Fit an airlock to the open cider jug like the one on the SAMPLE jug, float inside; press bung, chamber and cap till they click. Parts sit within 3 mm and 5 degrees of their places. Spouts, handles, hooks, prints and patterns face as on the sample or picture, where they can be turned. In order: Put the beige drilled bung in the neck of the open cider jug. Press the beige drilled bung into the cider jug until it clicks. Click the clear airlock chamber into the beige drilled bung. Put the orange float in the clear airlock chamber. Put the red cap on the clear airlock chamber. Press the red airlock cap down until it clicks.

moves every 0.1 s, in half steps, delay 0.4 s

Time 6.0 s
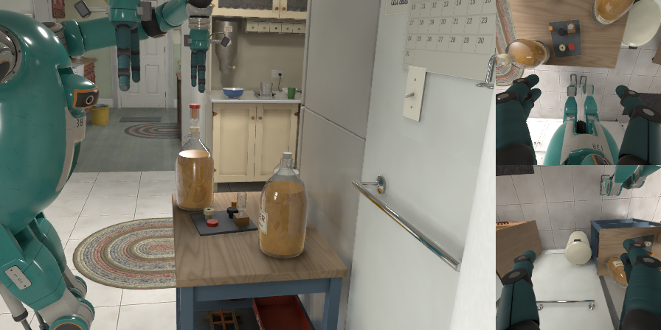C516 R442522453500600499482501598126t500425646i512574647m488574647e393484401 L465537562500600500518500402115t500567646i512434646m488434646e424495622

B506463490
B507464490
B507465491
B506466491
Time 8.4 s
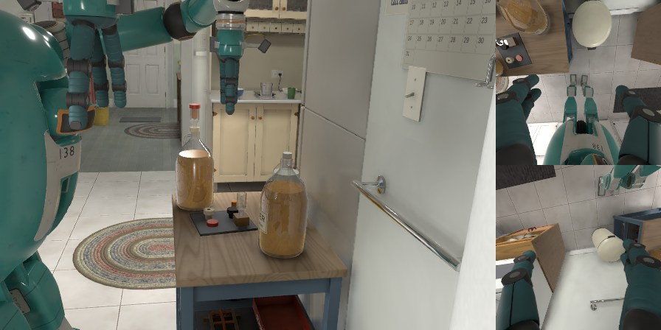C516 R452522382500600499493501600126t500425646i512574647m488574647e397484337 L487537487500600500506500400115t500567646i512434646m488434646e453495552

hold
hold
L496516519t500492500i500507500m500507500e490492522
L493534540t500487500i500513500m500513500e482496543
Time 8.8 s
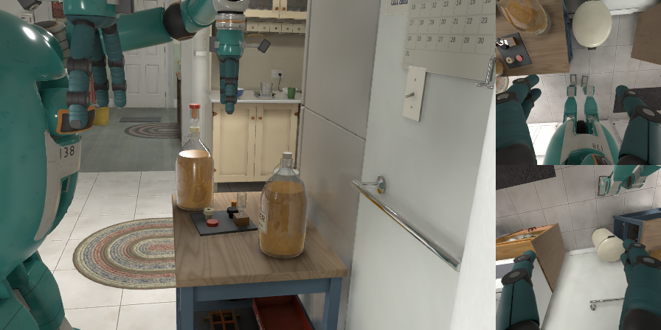C516 R452522382500600499493501600126t500425646i512574647m488574647e397484337 L487537487500600500506500400115t500567646i512434646m488434646e453495553

L490548561500502500500i500512500m500512500e478514561
L486562575500508500500t500493500i500512500m500512500
L485566582500514500500t500496500i500513500m500513500
L485566582500520500500t500496500i500513500m500513500
L484568583500522500500t500494500i500512500m500512500
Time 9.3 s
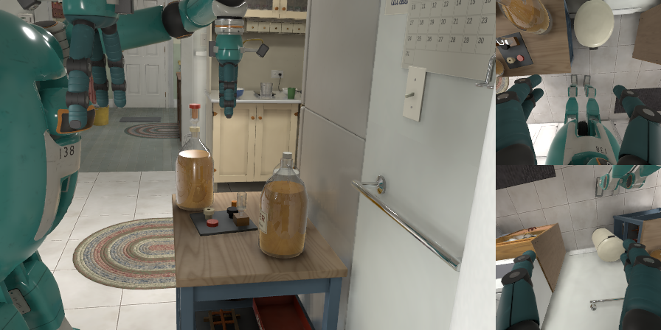C516 R452522382500600499493501600126t500425646i512574647m488574647e397484337 L486542493500600500506500400098t500558646i512443646m488443646e450496561

L486568584502524501500t500492500i500512500m500512500
L486568584502524501500t500491500i500505500m500505500
L486570584500522500500t500491500i500505500m500505500
L484570583501522498500t500491500i500504500m500504500
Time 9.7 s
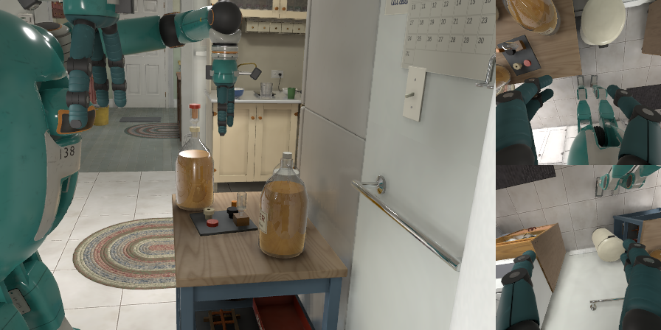C516 R452522382500600499493501600126t500425646i512574647m488574647e397485337 L483557511500600500494499400077t500552646i512458646m488458646e442504577

L484568583501524498500t500497500i500501500m500501500
L484568583502524501500t500493499i500507499m500507499
L485568582502524501500t500497500i500502500m500502500
L487570583500524500500t500495500
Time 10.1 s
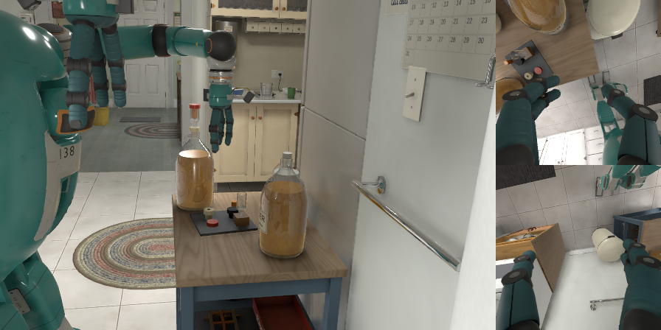C516 R452522382500600499493501600126t500425646i512574647m488574647e397485337 L479572530500600500477500403059t500541646i512466646m488466646e431510590

L486570584500522500500t500493499i500504500m500504500
L484570583501522498500t500484497i500511498m500511498
L485570582501524498500t500499500i500499500m500499500
L485572582500524500500t500504501
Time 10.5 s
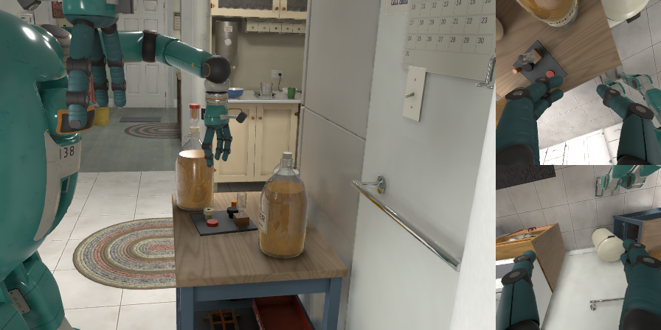C516 R452522382500600499493501600126t500425646i512574647m488574647e397485337 L476587548500600500459500409048t500535645i512470646m488470646e420514598

L485572582502524501500i500493501m500493501
L486572580502524501500
L485574577500522500500
L486574573501518498500
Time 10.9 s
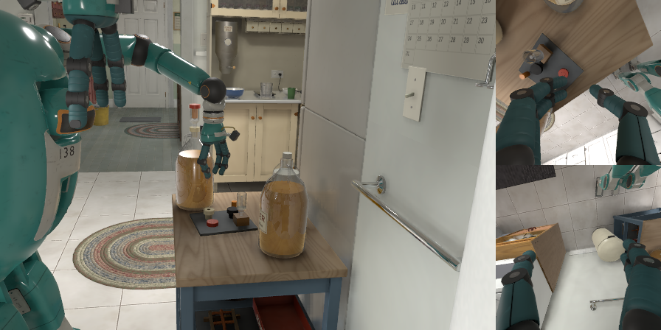C516 R452522382500600499493501600126t500425646i512574647m488574647e397485337 L473603566500600500444500417036t500527644i512474646m488474646e412517602

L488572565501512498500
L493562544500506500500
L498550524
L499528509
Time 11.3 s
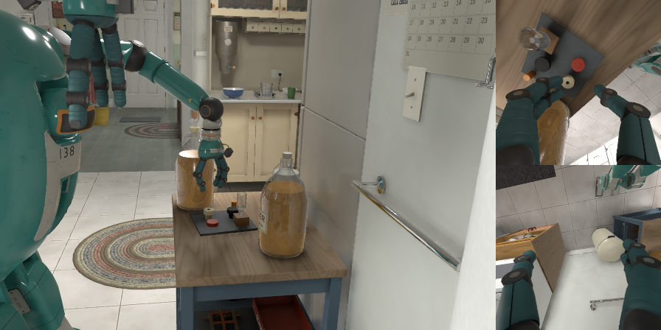C516 R452522382500600499493501600126t500425646i512574647m488574647e397485337 L469619584499600500431499428046t500532645i512469646m488469646e408523603

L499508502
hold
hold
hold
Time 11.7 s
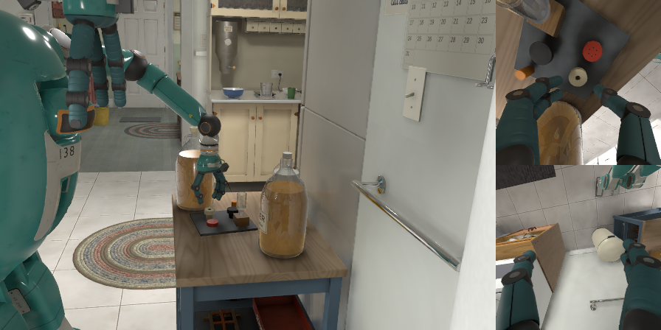C516 R452522382500600499493501600126t500425646i512574647m488574647e397485337 L468632592499600499428499431046t500532645i512469646m488469646e409529602

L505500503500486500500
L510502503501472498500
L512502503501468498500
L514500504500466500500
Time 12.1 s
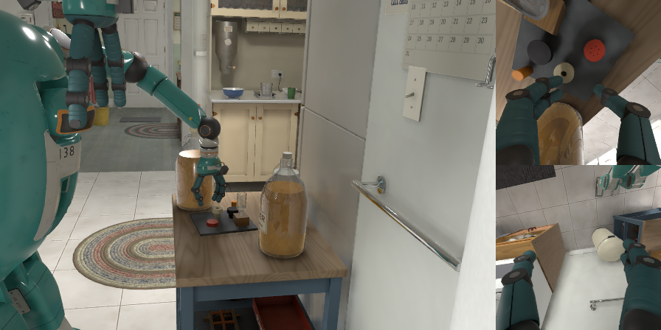C516 R452522382500600499493501600126t500425646i512574647m488574647e397484337 L468632592500600500428500431046t500532645i512469646m488469646e409529602

L514500504500466500500
L512502503500468500500
L512502503500468500500
L514500504500466500500
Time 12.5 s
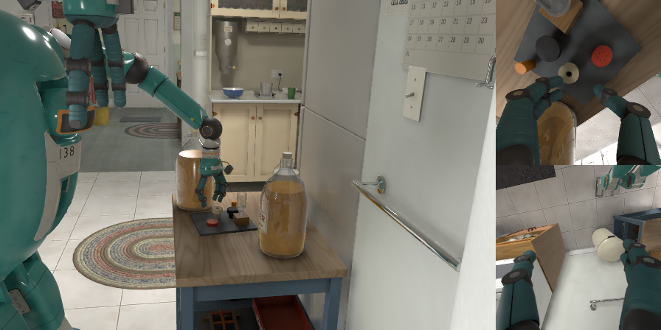C516 R452522382500600499493501600126t500425646i512574647m488574647e397484337 L471632593500600500446500416046t500532645i512469646m488469646e410530602

L513500505501466498500
L511502504501470498500
L506502501500482500500
hold
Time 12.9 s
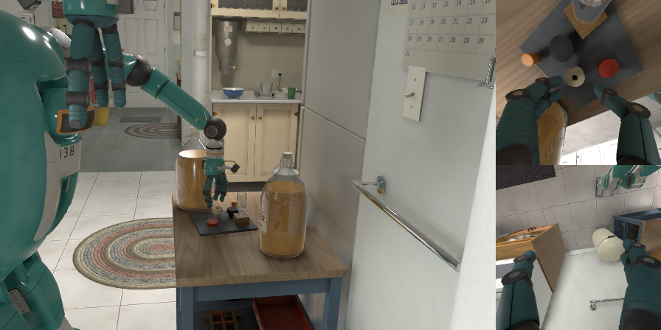C516 R452522382500600499493501600126t500425646i512574647m488574647e397484337 L473633594500600500469500405046t500532645i512469646m488469646e412532600

hold
hold
hold
L500508500
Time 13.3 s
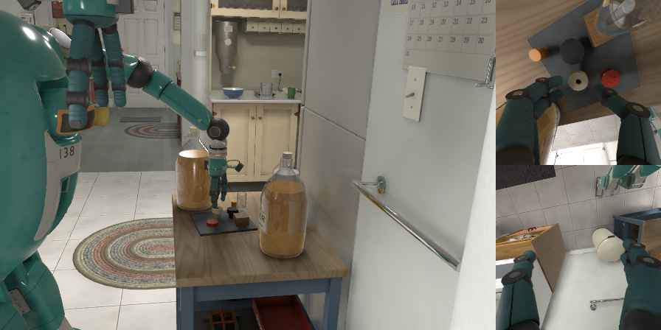C516 R452522382500600499493501600126t500425646i512574647m488574647e397484337 L475633594500600501483500402046t500532645i512469646m488469646e413533600

L500516500498500499500
L501522498
L501524498
L500522500
L499518502t500496500i500504500m500504500
L500512500t500488500i500512500m500512500
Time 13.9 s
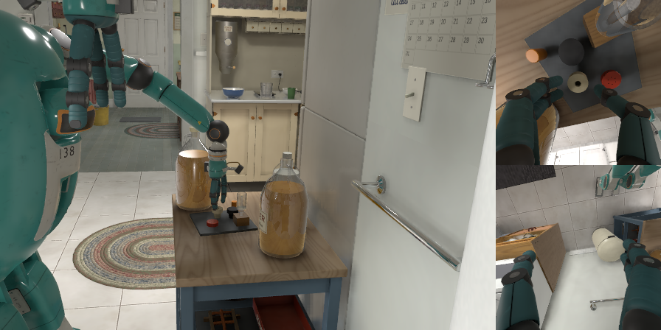C516 R452522382500600499493501600126t500425646i512574647m488574647e397484337 L475636594500600500483500402046t500532645i512469646m488469646e413535599

Lt500488500
L500500500t500489500i500511500m500511500
Lt500493498i500504499m500504499
Lt500483492i500512495m500512495
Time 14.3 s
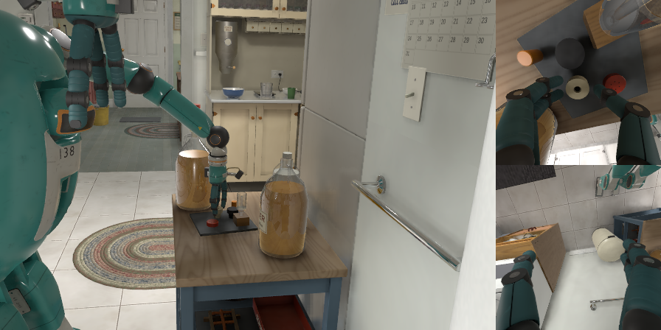C516 R452522382500600499493501600126t500425646i512574647m488574647e397484337 L475640594500600500483500402038t500528646i512473646m488473646e414537598

Lt500473487i500519492m500520492
Lt500474487i500520492m500521492
Lt500474488i500522492m500523492
Lm500523491
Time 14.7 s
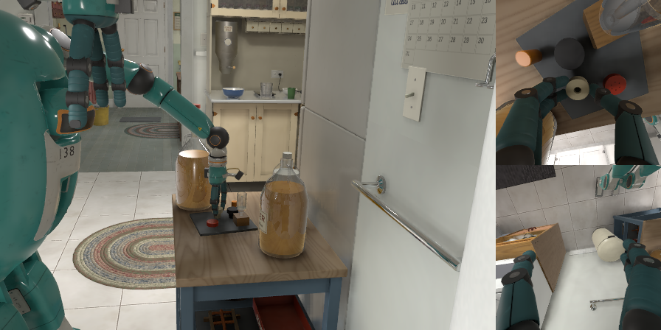C516 R452522382500600499493501600126t500425646i512574647m488574647e397484337 L475640594500600500483500402027t500522646i512478647m488478647e414537598

hold
L500496500
L500478500e499478506
L501452498
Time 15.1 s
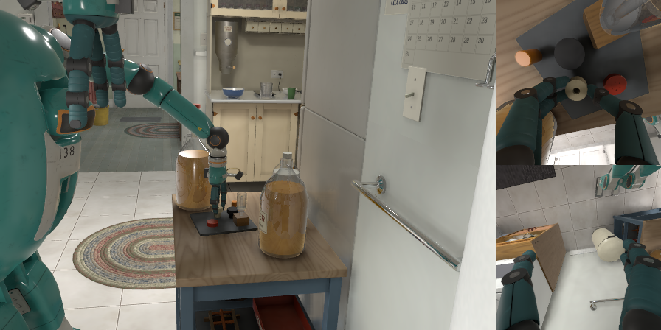C516 R452522382500600499493501600126t500425646i512574647m488574647e397484337 L475640594500600500483500402023t500519644i512480646m488479646e414537598

L502426497
L503410495
L506400494500504500500
L509396492500510500500
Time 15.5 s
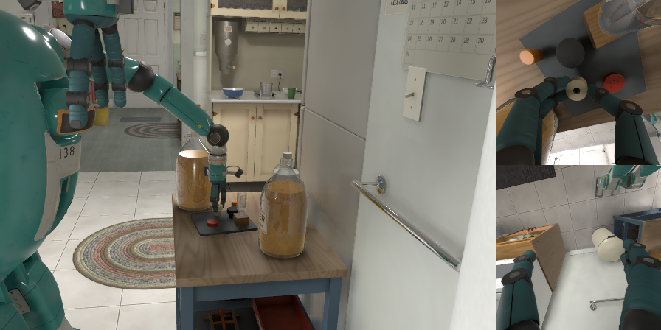C516 R452522382500600499493501600126t500425646i512574647m488574647e397484337 L475635594500600500483500402022t500519644i512480646m488479646e414533599

L512396486499512502500
L516400480499512502500
L523402476500512500500
L529404470500512500500
